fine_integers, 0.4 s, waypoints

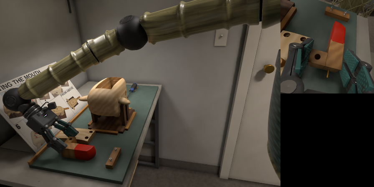R 786 -49 891, -70 -13 -70, -18 98 0, 65. Base. Camera 293 341 1329, 37 -83 -42, -92 -39 -4
78575,-4865,89050,2058,-23446,898,6534,0,0,0

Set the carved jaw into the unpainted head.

78548,-4853,91753,2071,-23440,906,5568,-5,0,-3
